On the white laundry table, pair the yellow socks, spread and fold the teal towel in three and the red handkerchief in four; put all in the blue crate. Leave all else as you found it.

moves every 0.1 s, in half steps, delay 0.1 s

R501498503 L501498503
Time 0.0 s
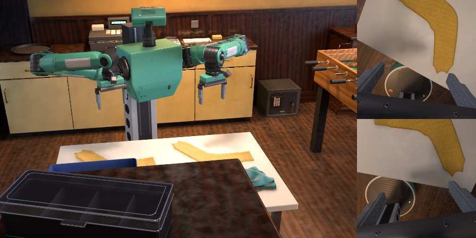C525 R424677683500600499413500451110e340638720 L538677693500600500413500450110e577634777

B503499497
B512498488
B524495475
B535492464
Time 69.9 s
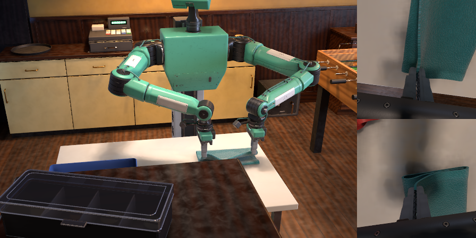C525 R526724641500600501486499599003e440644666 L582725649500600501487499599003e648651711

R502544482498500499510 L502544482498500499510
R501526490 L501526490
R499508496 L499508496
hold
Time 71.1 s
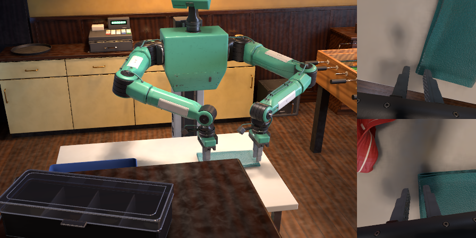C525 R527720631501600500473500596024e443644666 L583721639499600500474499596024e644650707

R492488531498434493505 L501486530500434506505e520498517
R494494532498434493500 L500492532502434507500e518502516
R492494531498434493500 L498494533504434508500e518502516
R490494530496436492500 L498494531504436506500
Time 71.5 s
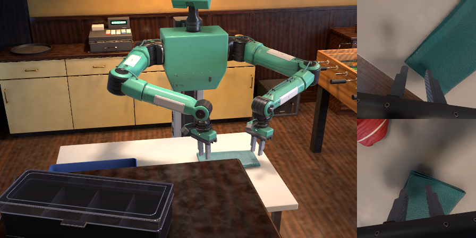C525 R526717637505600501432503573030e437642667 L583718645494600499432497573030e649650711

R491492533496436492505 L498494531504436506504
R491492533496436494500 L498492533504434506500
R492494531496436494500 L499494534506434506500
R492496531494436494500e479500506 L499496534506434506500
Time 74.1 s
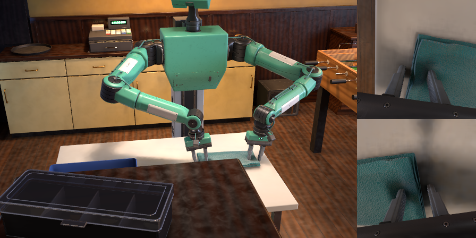C525 R524732648515599502402515488033e429652670 L583733656486599499402486488031e656659720

R508506503 L491504501
R506506502501500503490 L493506502499500497490
R508506503 L491504501
R505508504501500503494 L491504501501500498494
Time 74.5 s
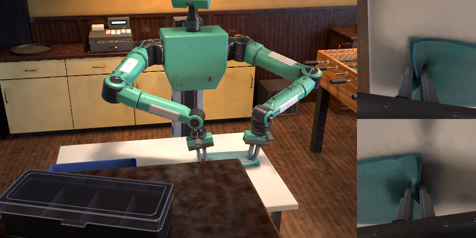C525 R526732648515599502402515488011e431652669 L581733655486599498402486488013e655660719

R507506504499500502495 L489506501501500498494
R505506504 L491504501500500500495
L495504503500500500495
L497504501
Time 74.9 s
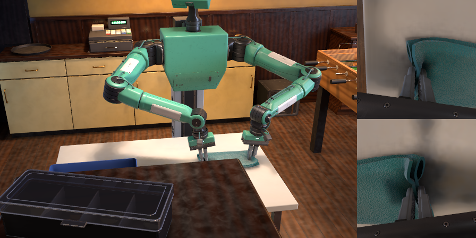C525 R527732649514599502402514488007e432652669 L580733655486599498402486488007e654660718

R499506504
hold
hold
R495486503 L496484501
R492464499 L492462499
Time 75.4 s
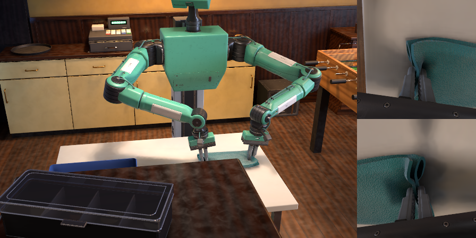C525 R527732649514599501402514488007e432651668 L580733655486599498402486488007e654660718

R488436498 L488434498
R484414497 L484414497
R477406494 L478404495
R466412489 L467412491e482460473
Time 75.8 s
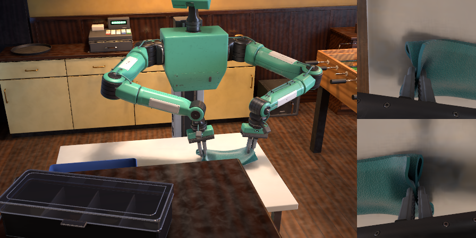C525 R525720648514599502402514488007e429645669 L578721654486599498402486488007e654655717

R448426479 L447426482502498501500
R427444472 L429444474
R418462468500498500500 L418462473
R418470468e448484525 L418470473
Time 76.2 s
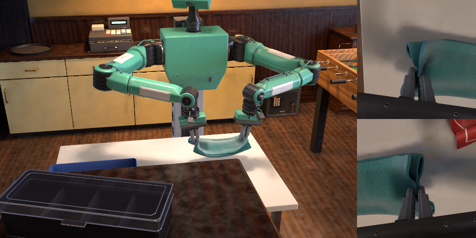C525 R515705644514599502402514488007e419638672 L567706650486599499402486487007e647648709

R432480475 L432478477500498500500e441490455
R451484482 L451484484
R475490492 L475490492
hold
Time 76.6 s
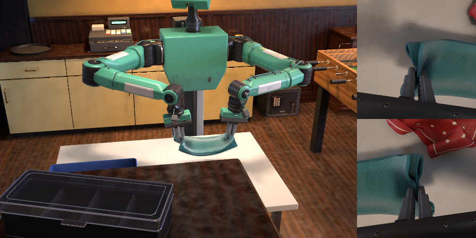C525 R500700638514599502402514487007e408635678 L552701645486599499402486487007e635646700

hold
hold
hold
hold
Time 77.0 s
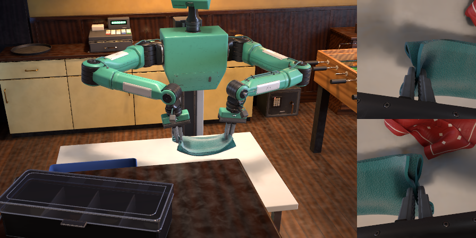C525 R499700638514599502402514487007e408635678 L552701645486599499402486487007e635646700

hold
R501498503 L503498503
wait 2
R501498503
hold
B500497500
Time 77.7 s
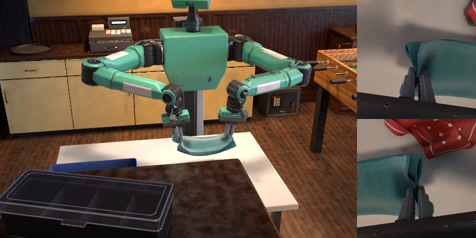C525 R500700638514599502402514487007e408635678 L552701645486599499402486487007e635646700

B500488500
B500474500
L493498502 B500460500
B500449500
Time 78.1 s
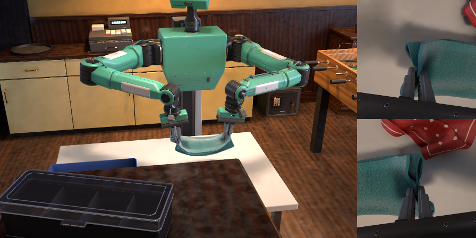C525 R494699637513599502402513487007e399635676 L546701644485599499402485487007e626646698

B500441500
B500437500
B499436500
B499438500
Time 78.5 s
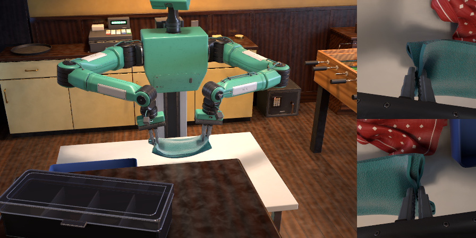C525 R471700633514599502402514487007e380635673 L524701640486599499402486487007e607646695

B500445500
B500453500
B500465500
B500477500
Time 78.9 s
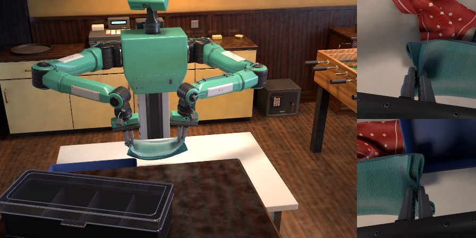C525 R445700629514599502402514487007e354635669 L498701637486599499402486487007e580646692

hold
hold
hold
hold
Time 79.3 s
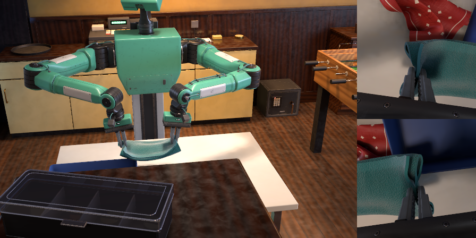C525 R442700629514599502402514487007e351635669 L495701636486599499402486487007e578646691

hold
hold
hold
hold
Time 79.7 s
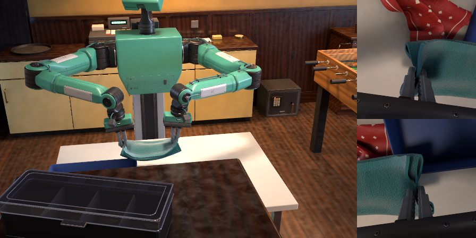C525 R442700629514599502402514487007e351635669 L495701636486599499402486487007e578646691

R498498499 L498498499
R480498489 L480498489
R458498475 L458498475497500501500
R432498458 L431498460
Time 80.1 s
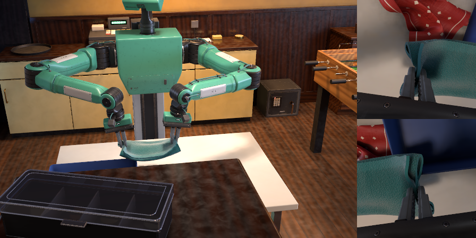C525 R441700628514599502402514487007e350635669 L493701635486599499402486487007e576646690

R415498446 L413498450497498501500
R406498439500498500500 L407498444497498501500e403496457
R406498439 L408498442495498503500
R406498439 L406496441
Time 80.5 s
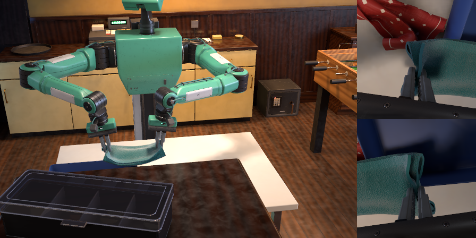C525 R424700617514599502402514486007e343636674 L477701625485599498402485486007e560647682

R408498440e486502510 L407498444495498503500
R408496440497500501500e492500506 L407498444495498503500
R411500443497498501500e497500503 L409502444495498503500
R420518448 L418518449495498503500
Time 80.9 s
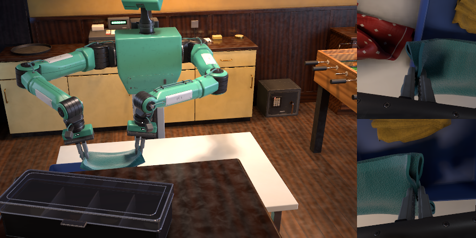C525 R402700603514599502402514486007e339637677 L454701611484599495402483486007e530646675

R434540457 L435540460495498503500
R462564475 L461566477495498503500
R484582492 L484584491495500503500
R496588501 L497590497495500503500e478548510
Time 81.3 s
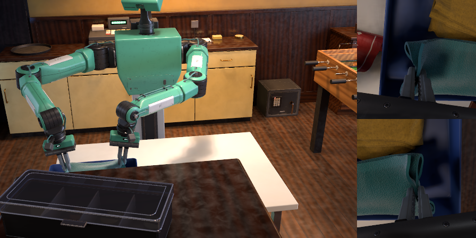C525 R390710595514599502402514485007e340643676 L442711603483598492403482485007e515653676

R497582501 L498584499495500503500e480542510
R497570501 L497572503
R499554502498500499508 L499554504497500501508
R501528503 L503528503
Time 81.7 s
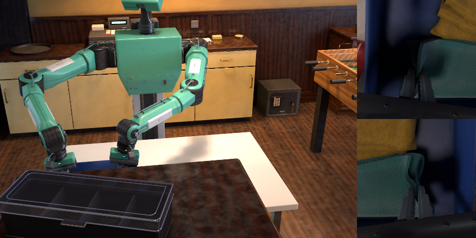C525 R389726594514599502402514485007e341648675 L441727603482598490403481486007e513659678

R499506502 L505508504
L508498503
R495498503500500500511 L509498503500498500511
R481494500 L522492505
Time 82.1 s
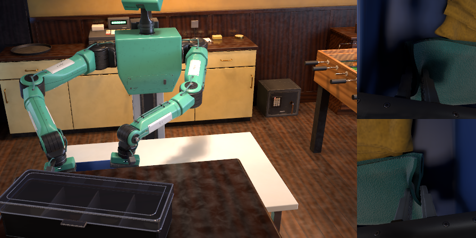C525 R388729594514599502402514485015e342650675 L442731603482598489403480486015e513662678

R470482496 L533482509500500500500
R475448498 L527450507
R493416502 L511418504e519458494
R503394503 L501394504e507446492
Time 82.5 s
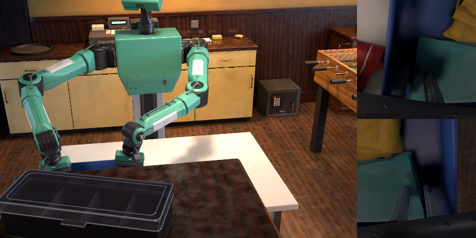C525 R383726594514599502402514485026e340648677 L447727603482598489403480486026e520660677

R505392504 L497392503e500444494
R506406502 L497406503
R507430504502502501504 L503430505501502498500
R514456515504516501500 L520468511497514495500
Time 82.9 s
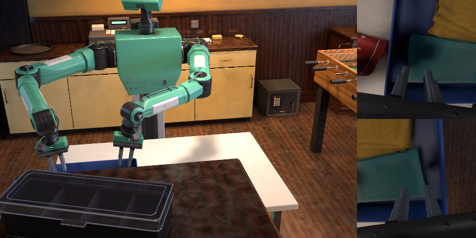C525 R384705594514599501402514485026e337640678 L446706604482598489403480486026e522649675

R522472528506534502509e497482503 L539498517494530492500
R528476543508552503500 L561516526493546489500
R534472551508564501506 L573520533494556487500e564504504
R536472556510568501500 L579522535493560483500e568498510
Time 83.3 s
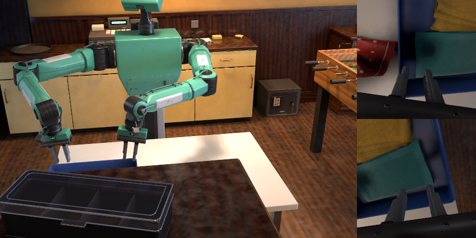C525 R389697600513599502402513514041e334635681 L455704607486598490401487511026e534647676

R536474556510568501505 L578522537493562483500e561500508
R536474556510568501500 L578526537495562484500e565504513
R537472554510568501506 L579524535497562484500
R537472554510568501500 L577522534499562483500
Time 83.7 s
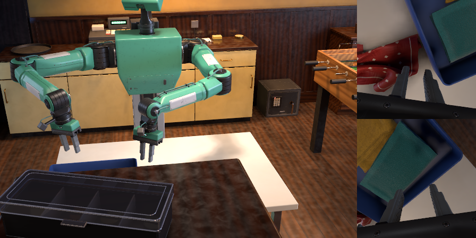C525 R396692611513599502420510559052e331632684 L471709614493599490415499553026e549647679

R537472554510570501505 L579524535499562483503
R537472554510568501500 L579524535501560485500
R535474554510568501503 L575530533501558485500
R530476548508558501500 L554538527502544488500e533506515
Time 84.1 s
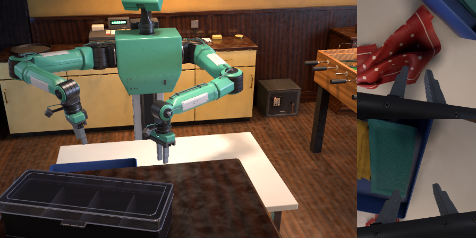C525 R403687621513599501453505588057e329630686 L485714620499600491442507582029e559648682

R523482537508544501500 L530542516501526492500
R512490521504526499500 L515528507
R506496508 L505512504
hold
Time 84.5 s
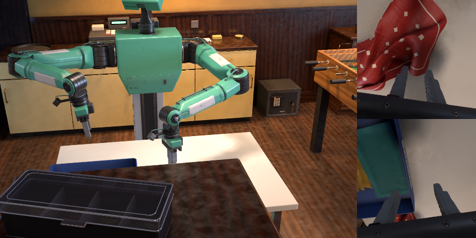C525 R407684628514599502484500599060e328628687 L493722624504600492463509592029e564649684

R503496503500500500500
hold
R501498503 L501502503
L503520503
L504542506500502500500
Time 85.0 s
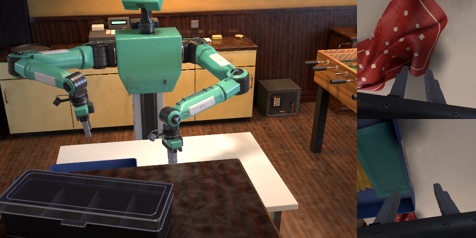C525 R408683628514599502484501599060e328628687 L493722624504600492462509592029e564650684

L504548508
L504544508
L504530506
L503520505
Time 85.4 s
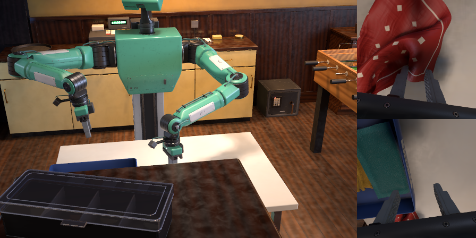C525 R407684628514599502484500599060e328628687 L494732625504600492463509593029e564656685

L501512503
L501510503500500500497
L501508503
L502506501500500500495
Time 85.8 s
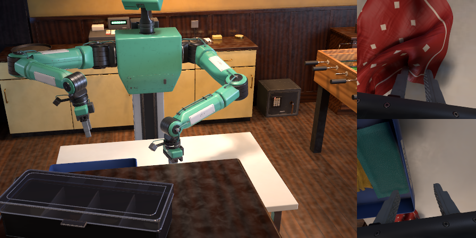C525 R407683628514599502484501599060e328628687 L494734625503600492463509593026e563656685

L503504499
L505504497500500500493
L506504496
L506502496498500499494
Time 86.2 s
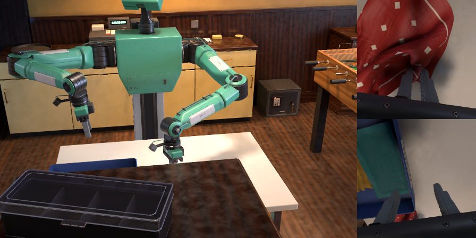C525 R407684628514599502484500599060e328628687 L494734625503600493463508593014e563656685

L506502494
L506502494499500502495
L504502495
L504502495
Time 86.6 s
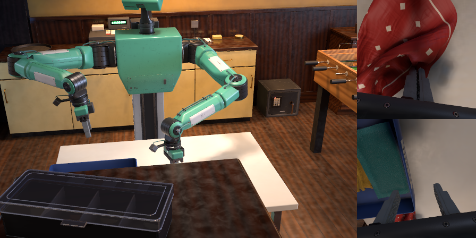C525 R407683628514599502484501599060e328628687 L495734623503600492463509593002e563657685

L503504497
hold
hold
R504500508 L508486513500500500507
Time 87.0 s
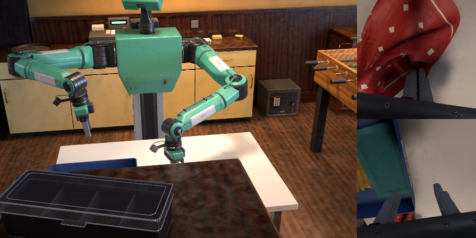C525 R407683628514599502484501599060e328628687 L495734622503600492463508593002e563657685

R506500515 L515464526504500501500
R509500524 L520438540506500502500
R511500531 L527422553508500503500
R515504537 L534418564508500503500
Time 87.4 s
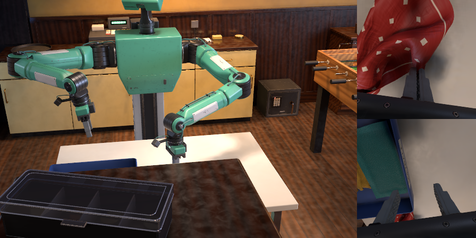C525 R408684630514599502484500599060e327628688 L497727627502600494463506593002e568654687

R520506542 L540424570508500503500e558458530
R530508550 L549444582e566470541
R538510557 L557464588506500502500e572484551
R545512561 L564482593504500501500e577490561
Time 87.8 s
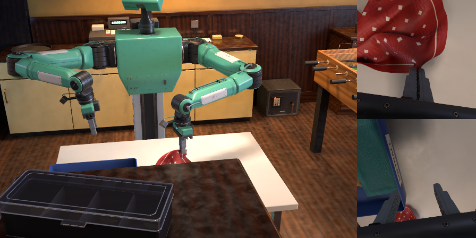C525 R412686639514599501484501599060e326629689 L505713641501600498463502593002e581646694

R547514562 L567492592
R547516562e518496483 L568496592
R549516561502500501496 L570498588503502499500
R555518563 L578504583503506499500
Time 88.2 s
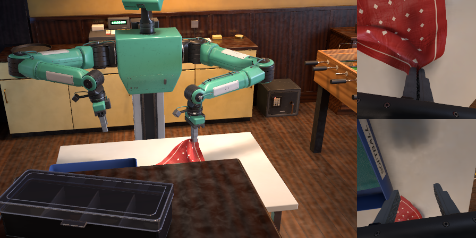C525 R423689653514599501484501599057e330628686 L520710662500600499463501593002e601644712

R561522563500500500497 L585508573500510500500
R565526559 L591512562500512500500e560496598
R569528559501500498497 L596514555501516498500e553496600
R570530555 L597516545501518498500e547494600
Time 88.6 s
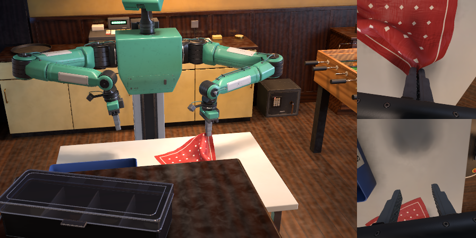C525 R434694663513599501485501599053e336629680 L536712675500600499469501595002e611644727

R566528549500500500497 L590518538500518500500
R552522540 L574512531500516500500
R538516532500500500497 L555510525501512498500
R517508518501500498500 L527504513501506498500
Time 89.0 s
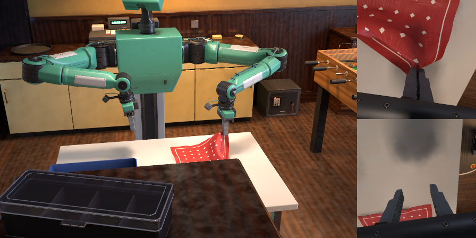C525 R448700673513599501485501599047e349630670 L555715683500600499482501598002e620644748

R504504508501500498496
hold
L497498501
hold
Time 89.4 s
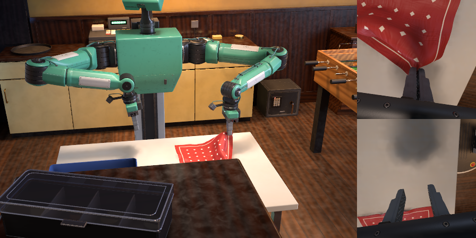C525 R451701675514599502485500599040e352631669 L558716685500600500484500599002e621644751

hold
L497498501
R496498501
hold
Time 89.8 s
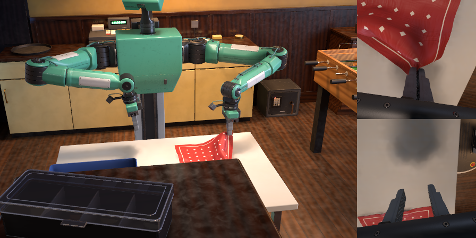C525 R451701675514599502485500599040e352631669 L558716685500600500484500599002e621644751

L497498501
hold
hold
R523506508499500502500e533494484
R546514513501502504500
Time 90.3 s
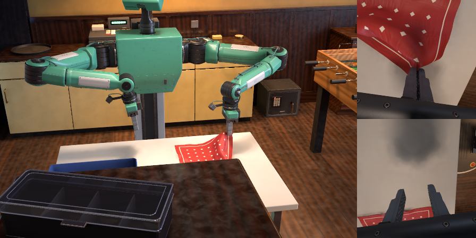C525 R451701675514599502485500599040e351631669 L558716685500600500484500599002e621644751

R571520520500502506500
R585524522499502508497
R592528526499502508500
R592528526497504508496
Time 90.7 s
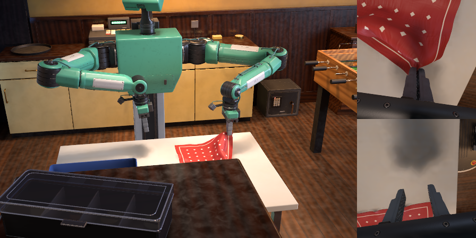C525 R467706679508600502486500599040e376632659 L558716685501600500484500599002e621644751

R592528526497504508500e627512479
R593528525498504506500e624512488
R591530524498502506500
R585532524498502506500
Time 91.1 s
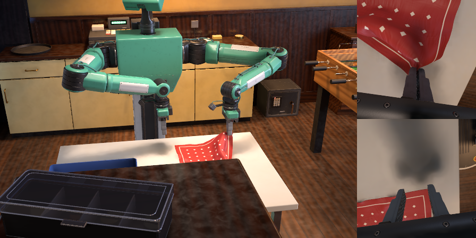C525 R485711684503600501489500599036e396634656 L558716685500600500484500599002e621644751

R559540518499502504500
R531542508499502502500
R509530503
R501510503
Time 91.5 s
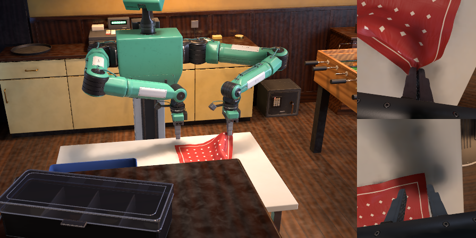C525 R498720687499600500490500600036e414640657 L558716685500600500484500599002e621644751

hold
hold
R497502501
R498522499
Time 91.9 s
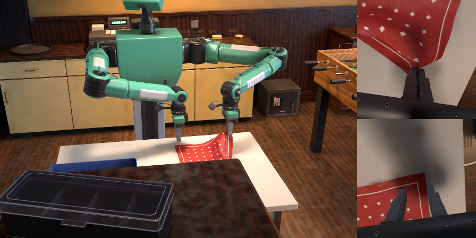C525 R499721687500600500490500600036e415641657 L558716685500600500484500599002e621644751

R498544499
R498550499
R498544499
R497532501
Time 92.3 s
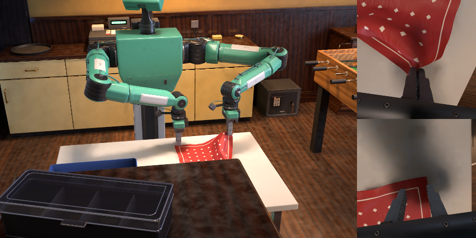C525 R499729687500600500490500600036e415646657 L558716685500600500484500599002e621644751

R497522501
R497514501
R497512501500500500497
R497508501
